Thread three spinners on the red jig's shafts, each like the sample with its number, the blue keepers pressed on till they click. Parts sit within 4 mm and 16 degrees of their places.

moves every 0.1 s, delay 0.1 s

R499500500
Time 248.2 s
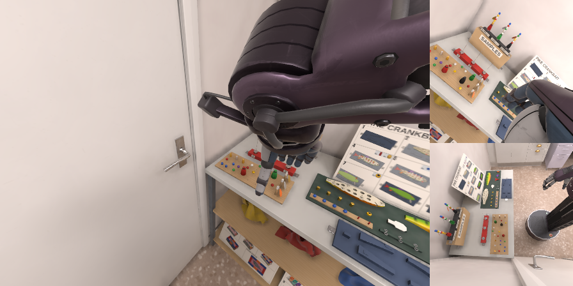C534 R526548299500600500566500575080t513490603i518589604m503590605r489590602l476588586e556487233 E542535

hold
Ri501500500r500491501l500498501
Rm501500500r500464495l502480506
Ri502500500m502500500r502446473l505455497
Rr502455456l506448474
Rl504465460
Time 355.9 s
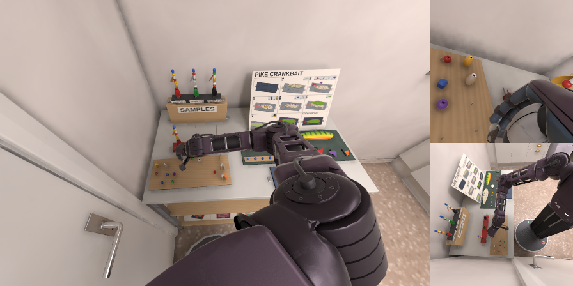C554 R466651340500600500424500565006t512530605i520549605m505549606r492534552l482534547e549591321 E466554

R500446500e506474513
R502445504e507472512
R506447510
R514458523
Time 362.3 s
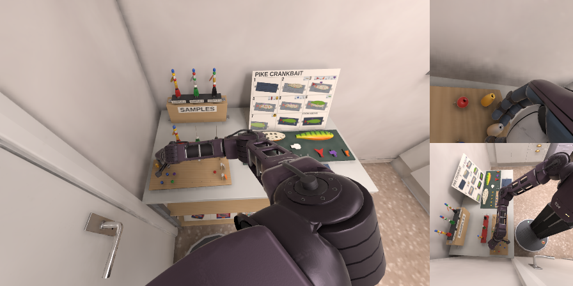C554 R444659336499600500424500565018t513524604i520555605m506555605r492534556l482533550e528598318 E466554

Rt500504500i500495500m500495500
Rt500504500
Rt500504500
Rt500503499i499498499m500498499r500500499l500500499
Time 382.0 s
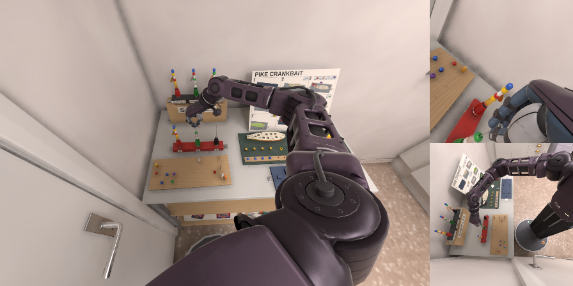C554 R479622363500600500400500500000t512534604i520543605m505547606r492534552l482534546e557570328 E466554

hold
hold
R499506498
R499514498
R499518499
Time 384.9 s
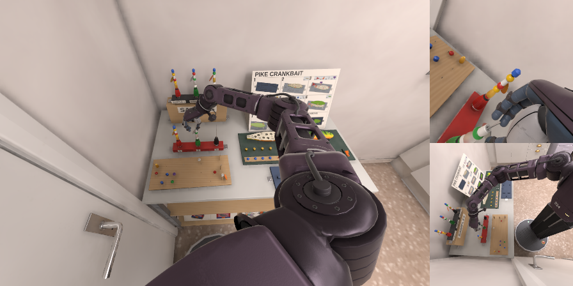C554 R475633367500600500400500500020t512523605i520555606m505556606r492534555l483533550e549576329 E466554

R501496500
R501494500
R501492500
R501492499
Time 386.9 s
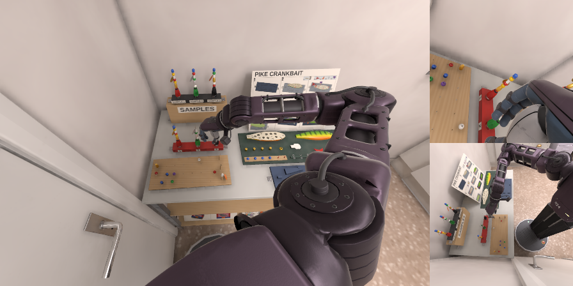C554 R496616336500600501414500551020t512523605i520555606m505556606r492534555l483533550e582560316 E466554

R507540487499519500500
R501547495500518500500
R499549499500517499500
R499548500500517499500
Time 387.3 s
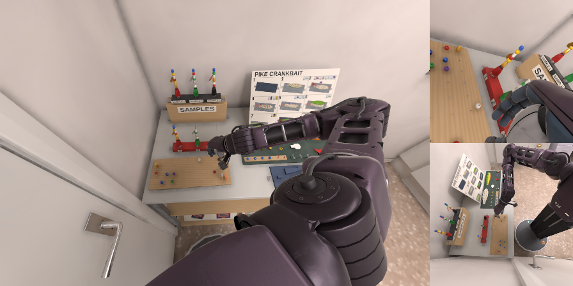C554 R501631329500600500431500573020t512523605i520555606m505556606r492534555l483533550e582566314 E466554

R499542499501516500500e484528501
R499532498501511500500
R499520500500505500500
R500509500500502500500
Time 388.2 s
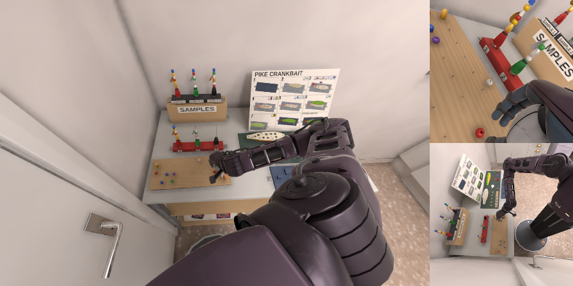C554 R501652329500600500450500587020t512523605i520555606m505556606r492534555l483533550e574580314 E466554

R499503499
R498508499
R497514499
R496518499
R497515499
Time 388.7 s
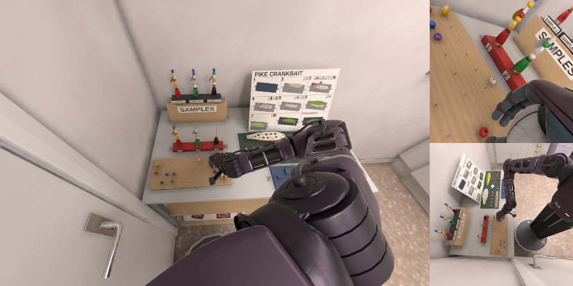C554 R500656329500600500450500587020t512523605i520555606m505556606r492534555l483533550e573582314 E466554

R499509499
R500505498
Rl500500501
hold
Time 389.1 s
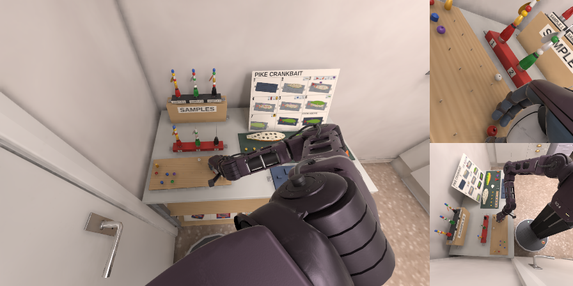C554 R500659329500600501450499587020t512523605i520555606m505556606r492534555l482533549e572585314 E466554

R500504498499500500500
Rl500500502
hold
R500500498
R500495498
R499487499l501500502
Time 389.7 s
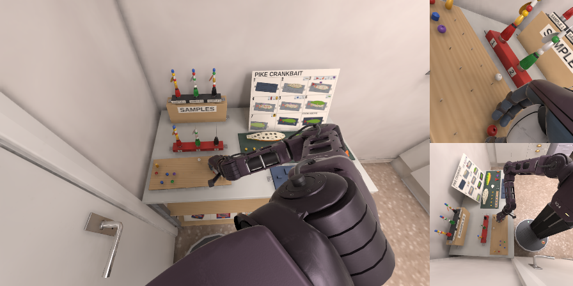C554 R500659329501600500450500587020t512523605i520555606m505556606r492534555l482533550e572585314 E466554

R499480500l501500500
R499481500l500500499
R499487500
R499494500
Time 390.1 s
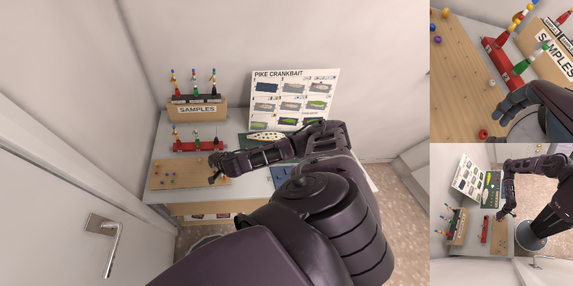C554 R500652328500600500450500587020t512523605i520555606m505556606r492534555l483533551e574581314 E466554

hold
hold
hold
R500495499500507500500
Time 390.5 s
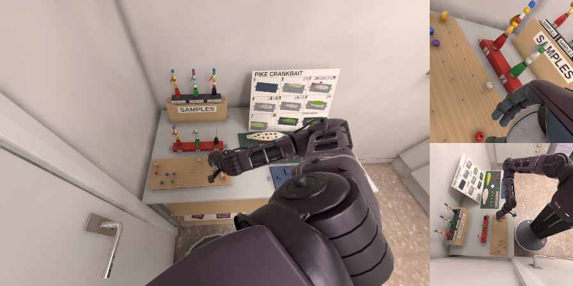C554 R500651329500600500450500587020t512523605i520555606m505556606r492534555l482533550e574581314 E466554

R500491499500514500500
R501495499500517500500
R502502499500516500500
R502508499500510500500
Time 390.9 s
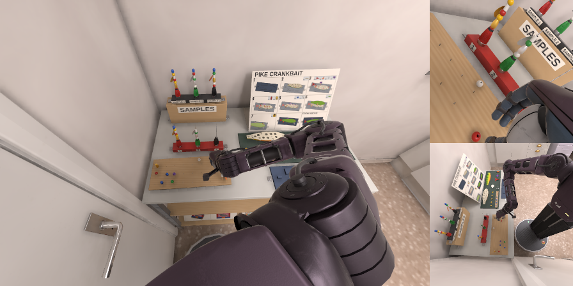C554 R500649328500600500468500595020t512523605i520555606m505556606r492534555l482533550e573583314 E466554

R500510499500504499500e495505501
R500507499
hold
hold
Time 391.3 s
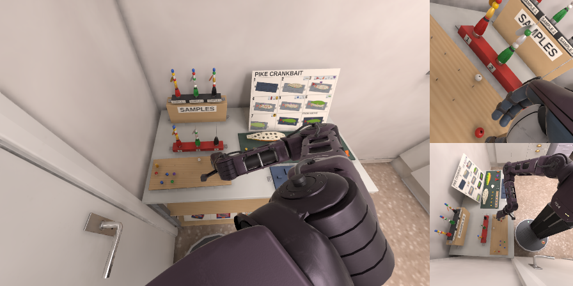C554 R501652328500600500474501597020t512523605i520555606m505556606r492534555l482533550e571585314 E466554

hold
R498504500
R496508499
R495514499
R496518499
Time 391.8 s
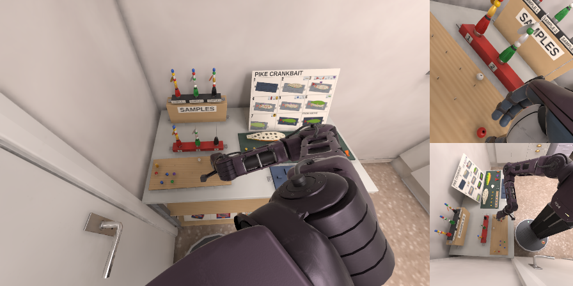C554 R500654328500600499474501597020t512523605i520555606m505556606r492534555l482533550e570586314 E466554

R498515499
R499509499
hold
hold
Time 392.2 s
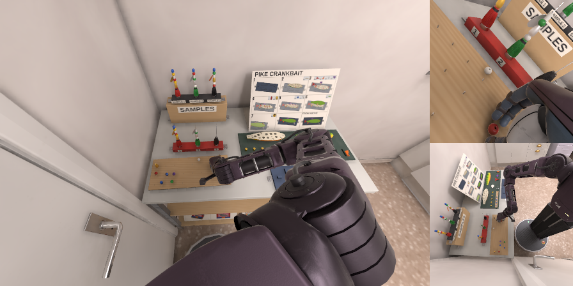C554 R500660328500600500474501597020t512523605i520555606m505556606r492534555l482533550e568590313 E466554

hold
Rl501500500
hold
R499501500
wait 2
Rr499500501
Rt500505500i500494500m500494500
R499501499500500501500
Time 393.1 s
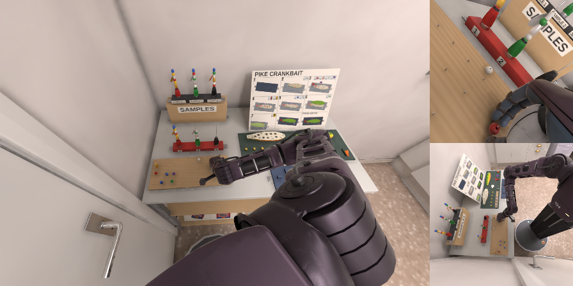C554 R499660329501600500474500597020t512523605i520555606m505556606r492534555l482533550e568590313 E466554

Rt500505500i500494500m500494500
Rt500505500i500496500m500495500r501500500
Rt501502499i500498499m500498499
Rt501504499i500497499m500498499r500500498l500500499
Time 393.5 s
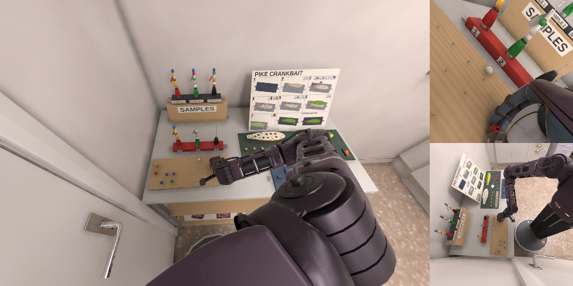C554 R499660328500600500474500597008t512528605i520549606m505549606r491534556l482533550e568590313 E466554

Rt501505499i499496499m500497499l500500498
Rr500500497
Rt500505499m500497499l500500498
R500500499r500500498l500501498
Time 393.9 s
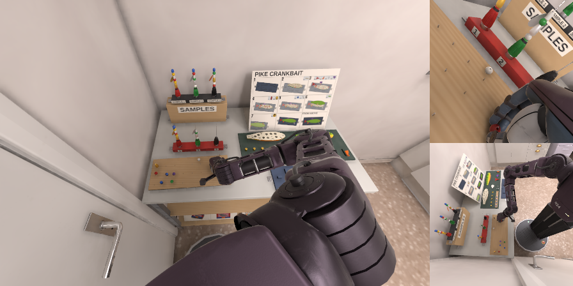C554 R499660328500600500474500597006t513529605i520547606m505548606r491534553l482533548e568590313 E466554

R499498499
R499493499
R498486501
R495474507
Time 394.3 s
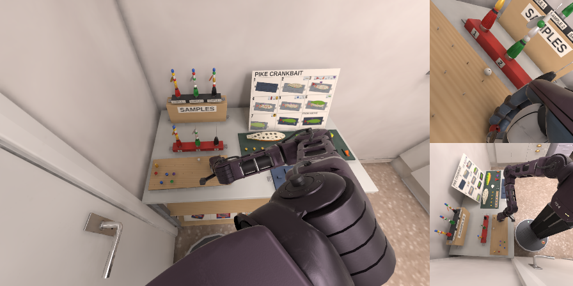C554 R499658328500600500474500597006t513529605i520547606m505548605r491534552l482534547e568589313 E466554

R491462514500498500500
R488456520500496499500e500477514
R486453524500495499500e497476515
R484453526500495500500e495478514
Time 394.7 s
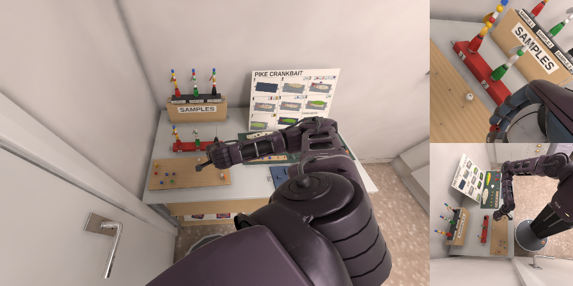C554 R495642335500600500470500596006t513529605i520547606m505548605r491534552l482534547e569583317 E466554

R482455528500496500500e493482513
R480459532500496500500e489484513
R478464536500495500500
R477473538501495500500
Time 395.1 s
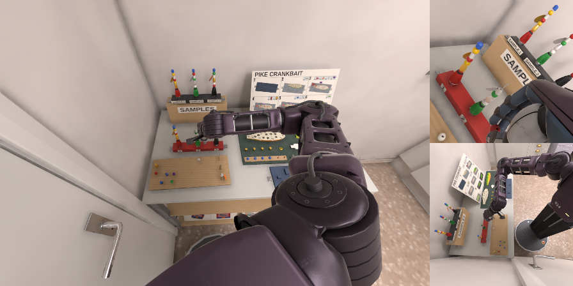C554 R488624348500600499464501593006t513529605i520547606m505548605r491534552l482534547e565575323 E466554

R477483537501496501500
R483492527500497501500
R489497517500498500500
R495499507501499500500t499505498i500498499m500498499r500501499
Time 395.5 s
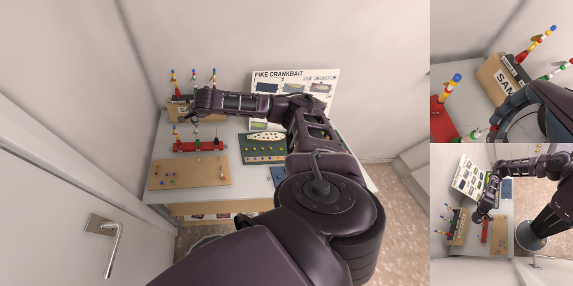C554 R480617362500600499459501591006t513529605i520547606m505548605r491534552l482534547e557573327 E466554

hold
hold
R500500499
R500501499
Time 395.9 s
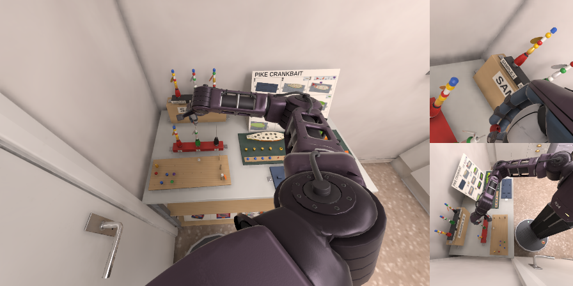C554 R479617363500600500458500591006t512529604i520547605m505548606r491535551l482534546e555573328 E466554

R500505499
R500509498
R500509498
R500507499
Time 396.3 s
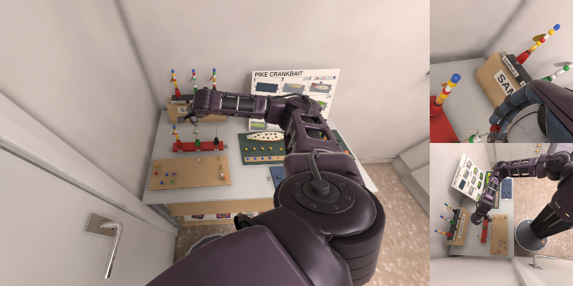C554 R479620363500600500458500591006t512529604i520547605m505548606r491535551l482534546e556574327 E466554

R499505499
R499505498
R499506498
R500508499
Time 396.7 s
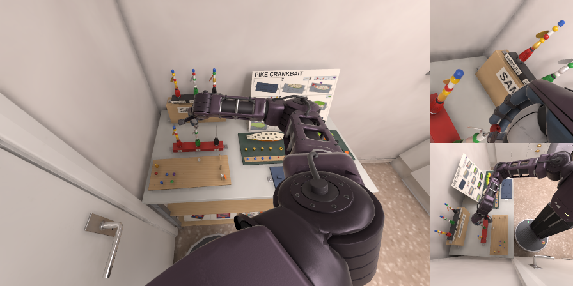C554 R479623363500600500458500591006t512529604i520547605m505548606r491535551l482534546e555575327 E466554

R500509499
R500508499
hold
R499501499
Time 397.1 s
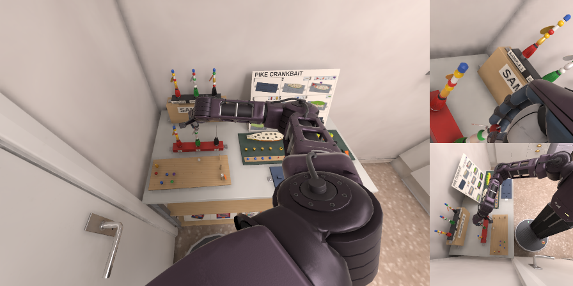C554 R479626363500600500458500591006t512529604i520547605m505548605r491535551l482534546e555577327 E466554

hold
hold
Rt501504499m500498499
R500498499t500501500i500499500m500499500
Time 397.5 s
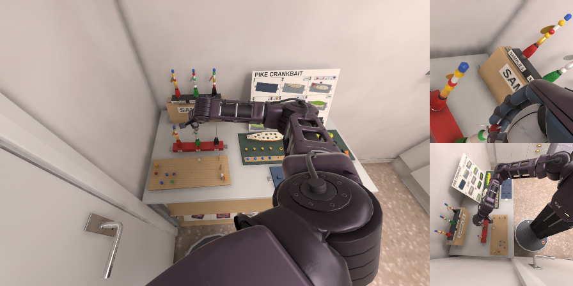C554 R479627363500600500458500591006t512529604i520547605m505548605r491535551l482534546e555577326 E466554

R500497499t500499500i500501500m500501500
R499494499t500497500i500503500m500503500
R498486497500501500500t500495500i500506500m500506500
R496480494500502500500t500494500i500508500m500507500r500500502l500500501e498492504
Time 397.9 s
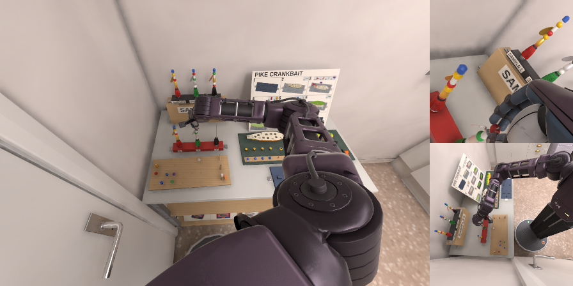C554 R479625363500600500458500591010t512527604i520549605m505550606r491535551l482534546e555576327 E466554

R485487481500504500500t500497500i500505500m500505500e488493507
R473500467500505499500t501499500e476496509
R467512460500506499500r500500502l500500501e466496510
R465521458500506500500l500500501e457487512
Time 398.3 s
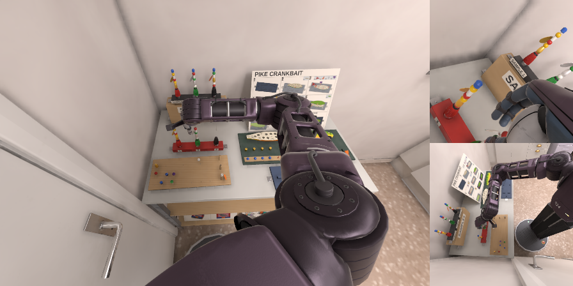C554 R471622354500600500464500593020t512523604i520555605m505556606r492535553l481534547e550574329 E466554

R467525460500506500500e449476513
R469526461500507500500l501500501e441476509
R471529463500507500500r500499501e439485501
R473533465500507500500e440496493
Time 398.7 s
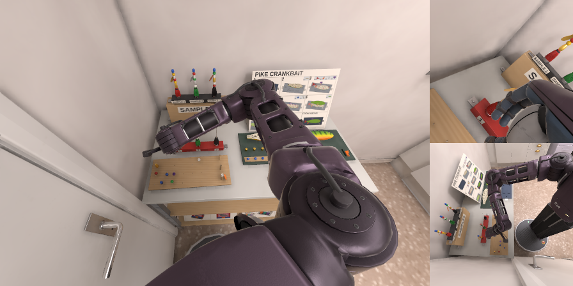C554 R457632337500600501473499596020t513523604i520555605m505556606r492535554l482534549e528566334 E466554

R477537470499506500500l500500501e447503488
R484538478499505500500e455508485
R491530487500504500500l500499501e472510488
R497519494
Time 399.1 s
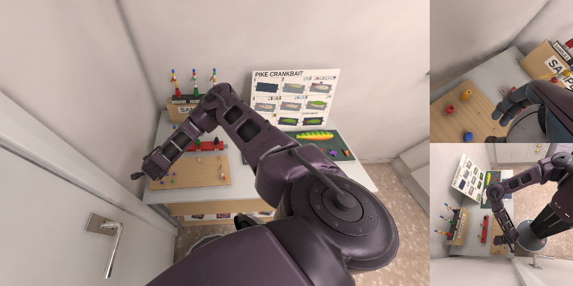C554 R449649326500600500482500598020t513523604i520555605m505556606r492534555l482534550e506567329 E466554

R500509498
R500502499
hold
hold
hold
